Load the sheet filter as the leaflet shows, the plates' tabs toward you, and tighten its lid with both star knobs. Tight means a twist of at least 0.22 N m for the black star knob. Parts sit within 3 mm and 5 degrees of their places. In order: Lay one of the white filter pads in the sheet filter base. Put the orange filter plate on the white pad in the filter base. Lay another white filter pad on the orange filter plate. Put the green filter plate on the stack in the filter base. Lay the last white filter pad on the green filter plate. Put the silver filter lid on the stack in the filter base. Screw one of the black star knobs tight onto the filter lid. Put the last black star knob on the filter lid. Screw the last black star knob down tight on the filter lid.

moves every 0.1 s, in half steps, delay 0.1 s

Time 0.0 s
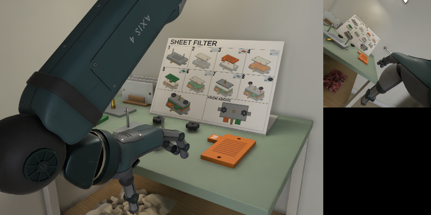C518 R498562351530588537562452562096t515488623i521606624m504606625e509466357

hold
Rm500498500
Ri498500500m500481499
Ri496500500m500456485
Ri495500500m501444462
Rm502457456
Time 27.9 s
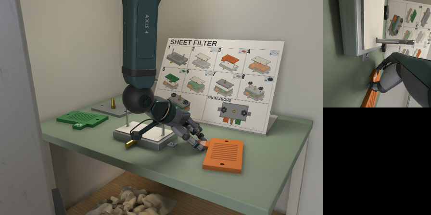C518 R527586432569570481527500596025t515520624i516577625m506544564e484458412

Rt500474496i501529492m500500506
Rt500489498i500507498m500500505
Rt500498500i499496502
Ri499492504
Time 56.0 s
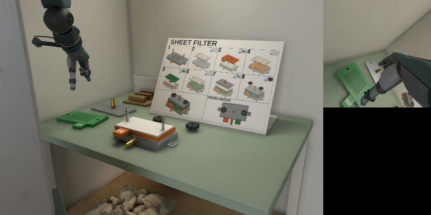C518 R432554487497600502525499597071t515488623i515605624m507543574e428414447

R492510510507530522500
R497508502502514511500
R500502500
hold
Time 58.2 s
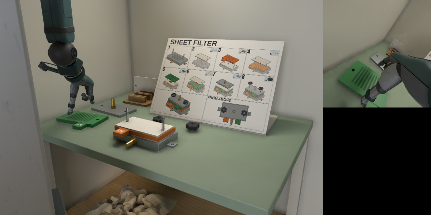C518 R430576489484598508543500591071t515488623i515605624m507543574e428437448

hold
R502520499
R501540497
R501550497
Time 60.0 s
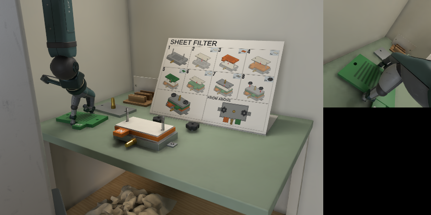C518 R430586489483598508543500590062t515494624i515598626m507543574e428447451

R497500499497492495500t500507502i500496501
R495500496495484489500m500500497
R491500494494474483500m500500497
R488500493493468478500t499505501m500500497
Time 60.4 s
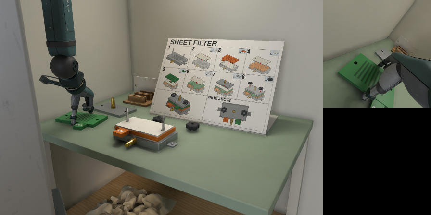C518 R429586488488599505536500593061t516495625i515598626m507543570e428446451

R488500493495464477500m500500497
R489500490496464476500
R489500490496464476500
R487500492499464477500
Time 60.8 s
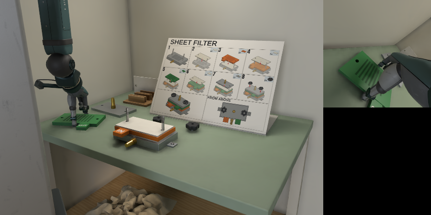C518 R428586486504600500512500599061t516495625i515598626m507543567e426445451

R488502493500470481500
R491502494500476486500
R494500494501486490500
hold
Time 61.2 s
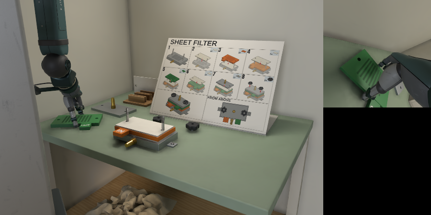C518 R427586485517599501492500600061t516495625i515598626m507543567e423445451

R498500501500500500500
hold
hold
hold
hold
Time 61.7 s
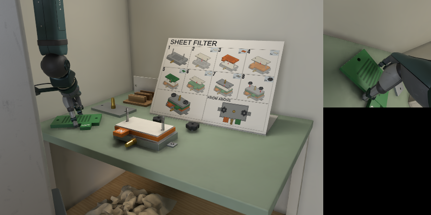C518 R426586485517598501491500600060t515495625i515598626m507543567e423445452

Rt500512501i501487502
Rt500524501i501476502m500501499
Rt501533500i502466501m500501498
R500498500t501534500m500501498
R502484499m500500497
R504468495m500500498
R519452478500506500500
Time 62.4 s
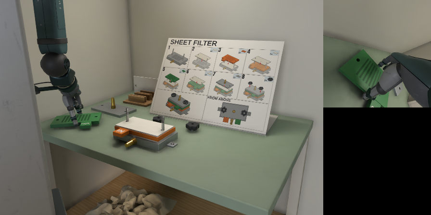C518 R427584485517598501491500600058t515497625i516596627m507544564e423444451

R538444456500512500500
R561436439500518500500
R577432431500524500500
R587432429499530503500
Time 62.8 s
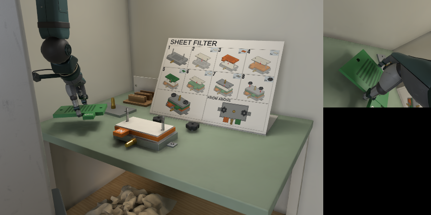C518 R435572476517598500501500600058t515497625i516596627m507544563e428433447

R596440431499532503500t503533500m500501499
R605450434500536500500
R614460437500538500500
R619474441500538500500
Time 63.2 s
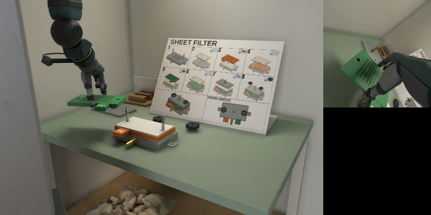C518 R454560462515599497524499597059t516496625i516595627m507545563e441421436

R624488445498538501500
R623500451500536500500
R615508456500532500500
R588512466500524500500
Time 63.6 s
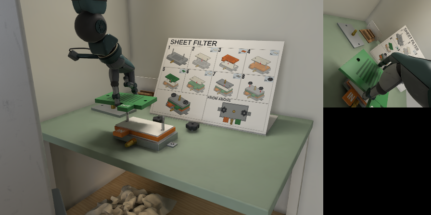C518 R477558452513599493548500588059t516496625i516595627m507545563e455418425

R558510476500514500500
R530506488499506498500
hold
hold
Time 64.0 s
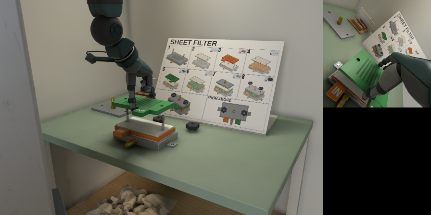C518 R488560448512599492556500583059t516496625i516595627m507545563e463420421

hold
hold
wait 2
R502508499500502500500
R503516498503504501500
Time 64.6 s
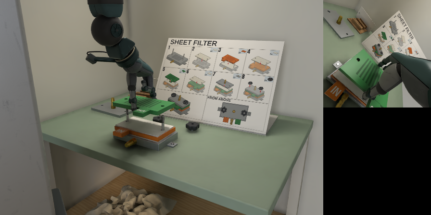C518 R488560448513599492556500583059t516496625i516595627m507545563e463420421

R502516499
R499512498
R500510500
R500510500
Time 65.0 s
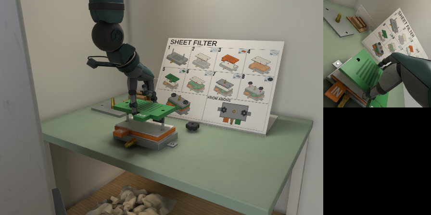C518 R488563448512599493557499582059t516496625i516595627m507545563e464423422

R500510500
R500510500
Rt503534500i500468500
hold
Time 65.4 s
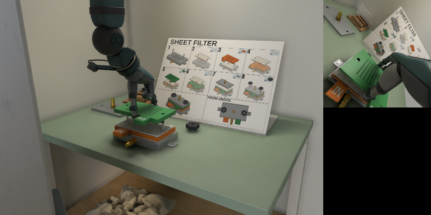C518 R488566448512599493557499582059t516496625i516595627m507545563e465425422

hold
R500506500500498500500
R500516500
R500526500
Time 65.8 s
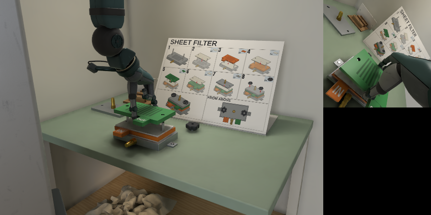C518 R488567448513599493557499582059t517496625i515595627m507545563e465426423

R500532500500500500500
R502532499
R501528497
R501522497
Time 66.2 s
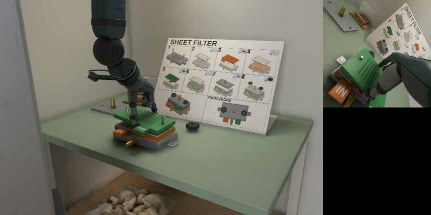C518 R488572448513599493556499583059t517496625i515595626m507545563e467432425

R502520499t501534500
hold
hold
hold
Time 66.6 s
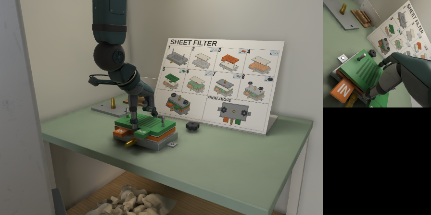C518 R488575448513599492556499583059t516496625i515595626m507545563e468435426

R500502500500500500500t500526501i501476501
Rt500509501i500492501
R500500500t500499500i500501500
R500498500t500497500i500503500
R500486500t500495499i500504499
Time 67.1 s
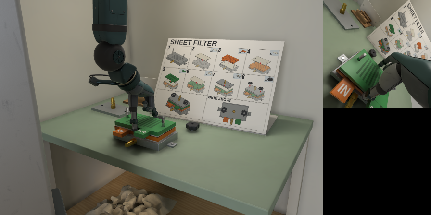C518 R488575448512599492556500583062t516494624i515597626m507545563e468435426

R500474500t499494498i500506498m500499505
R499466498t499495499i500507498m500498507
R500466500m500499508
R500478500m500499507
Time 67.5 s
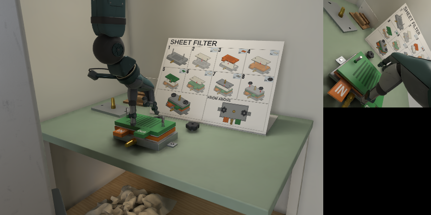C518 R488570447513599492556499583070t516488623i515602625m507544568e467430424

hold
hold
R500500500
Rm500500501
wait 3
R495488515500496500500t500507501i501497501
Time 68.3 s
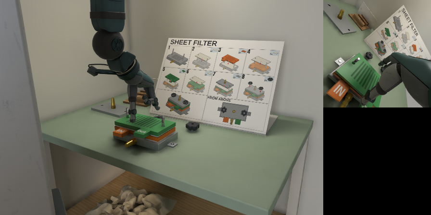C518 R488568447513599492556499583072t515487623i515605624m507543574e466428423

R491474534500492500500t499517502i500488502
R487460568500486500500t500516501
R483456599500480500500t500513500i500487500
R484458622500478500500t500511500i500490500
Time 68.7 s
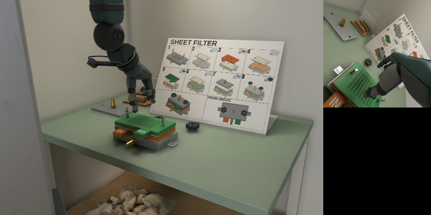C518 R486562457513599493550499586050t515503625i515594626m507543574e462424425

R488464635500480500500t500514500i500490500
R490474638502486503500t500515500i500489500
R492480641506492506500i500490500
R494484640511500510500t500509500i500489500
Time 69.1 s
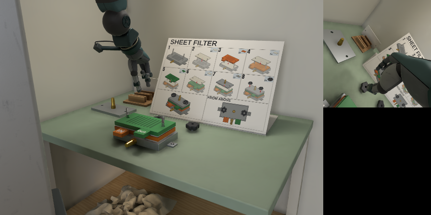C518 R484556484513599495539499592029t515518624i515580626m507543574e453421430

R496486641515508512500t500508500i500487500
R500492639518516517500t500501499i500495499
R501498638519522518500t501512497i502485497m500500498
R504504638521524522500t500502499i500495499m499500500
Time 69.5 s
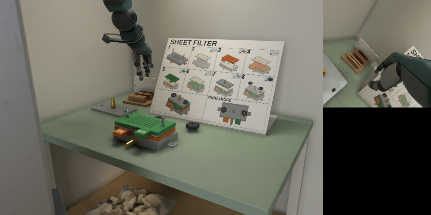C518 R484553513503600504546495589016t515525624i515569625m507543574e449429437

R506508637521526522500t501512498i502486497m500500498
R508514633521526522500t500498501i499503501m500500501
R510518622520524520500t500504499i500496499m500501500
R511518593517518515500t499495502i498507502m500500502
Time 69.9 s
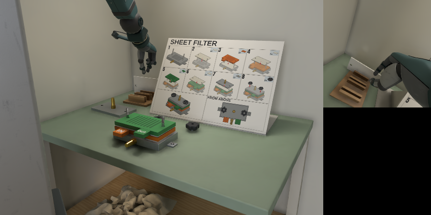C518 R485555541489598518561492579004t516532623i516560624m507543573e447447445

R508514559511512510500
R506508527508506505500m500500501
R503504508
Ri500501500
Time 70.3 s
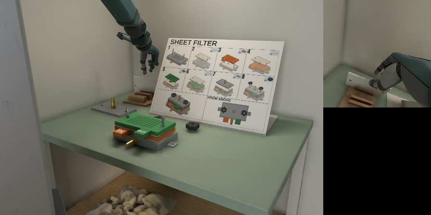C518 R486557552485596525567492573010t515528625i515565625m506543575e446464447

hold
hold
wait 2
R501518497502500499500
R499538496
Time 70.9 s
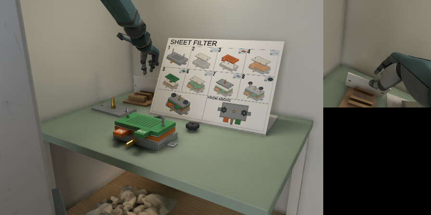C518 R486557552485596526568491573011t515528625i515565625m506544575e446464447

R499550496502500499500
R500542500
R500528500
hold
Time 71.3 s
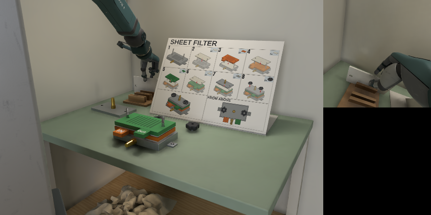C518 R486566552486595526567490573011t515528625i515565625m506544575e446472447

hold
hold
Rt500506500i500496500
hold
Rt500506500i500495500
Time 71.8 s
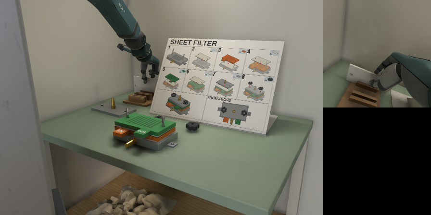C518 R486567552486595527567490573010t515529625i515565625m506544575e446473447

Rt500505500i500495500
Rt500505500i500495500
Rt500505500i501495500
Rt500505500i501495500
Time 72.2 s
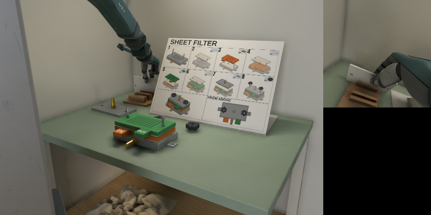C518 R486567552486595527567490573000t515536625i516559626m506544575e446473447

Rt500505500i501495500
Rt500503499i500498499
Rt501507497i501494497m500500498
Rt501512495i501489495m500500497
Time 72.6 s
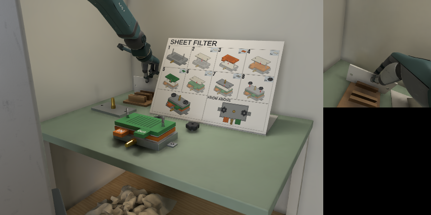C518 R486567552486595527567490573000t515540625i516555626m506544575e446473447

Rt501514495i502487495m500500497
R500496500m500500497
R500482500m500500497
R497464499m500500497
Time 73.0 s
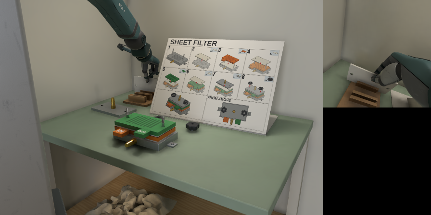C518 R486567552486595527567490573000t515541624i516555625m506544571e446473447

R483446499498492494500m500500497
R465438494495480484500
R446436476488462470500m500500497
R434442454482448457500
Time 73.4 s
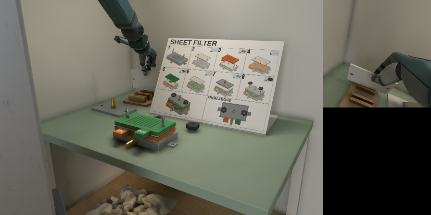C518 R483558551489596525562487577000t515541624i516555625m507544568e445461448

R440452434479440449500
R452464419478440448500m500500497
R466476408477442446500
R476484401477442446500
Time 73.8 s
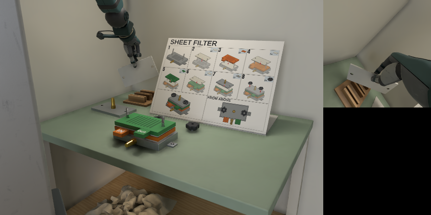C518 R472548538515598512523484596000t515541624i516555625m507544565e440438445

R483492394477442443500t502512495m500501499
R491498387477442443500
R497504382477444443500
R505508380476444442500
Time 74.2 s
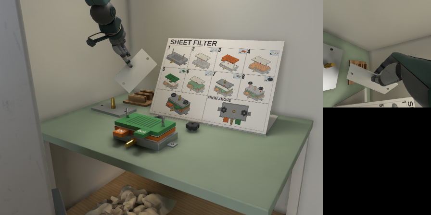C518 R470545517548587511479499598000t515541624i516555625m507545563e438423439

R510512376475446443500
R515516373473448441500
R517520369473448441500
R522524369471450440500
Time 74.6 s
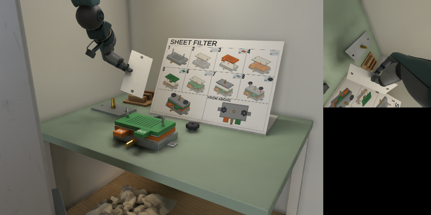C518 R471546493573564522449530581000t515541624i516555625m507545563e439417435

R526528368468452440500
R528530367468452440500
R529536369465454439500
R531540375463456440500
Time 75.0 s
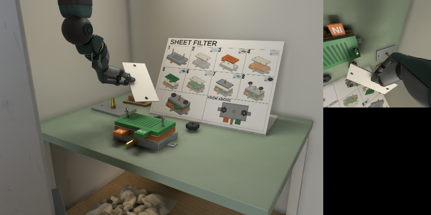C518 R476550467584537540446567552000t515541624i516555625m507545563e447421433

R531546389461458444500
R525548407462462449500
R516542437469470460500
R510532465479480475500
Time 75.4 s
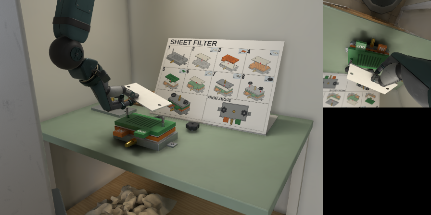C518 R480558445580517558468593517000t515541624i516555625m507545563e461436432

R505516485490490488500
hold
R502500499
hold
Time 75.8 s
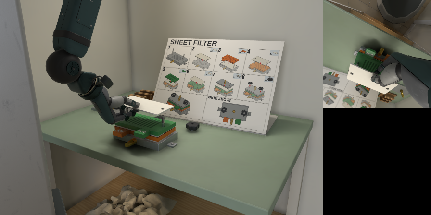C518 R481562441575513564479598505000t515541624i516555625m507545563e466443432

hold
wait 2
R499508503
R499514503
R499514503
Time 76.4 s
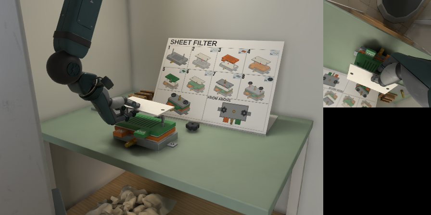C518 R481563441575513564478597505000t515541624i516555625m507545563e466444432

R498510501
R498516501
R500522500498500501500
R501518502488500510500
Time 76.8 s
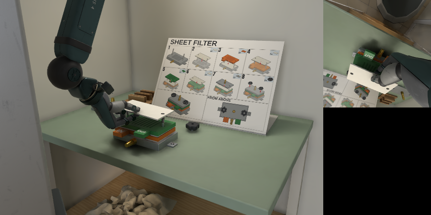C518 R481566441575513564478597505000t515541624i516555625m507545563e466447432

R501508502479500519500
R501500502484500515500
R500498500493500507500
hold
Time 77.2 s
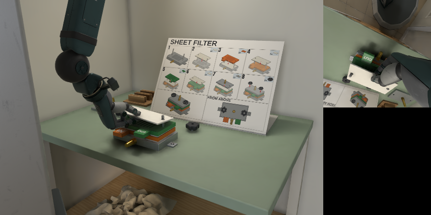C518 R481569442574526562470595495000t515541624i516555625m507545563e465442432

hold
R500498500494500506500
R501498502488500510500
R501498502484500513500
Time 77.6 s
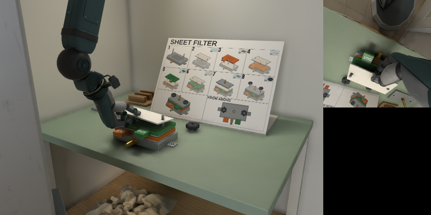C518 R481568442573530561467594493000t515541624i516555625m507545563e465440431

R501498502486500512500
R501498502491502508500
hold
hold
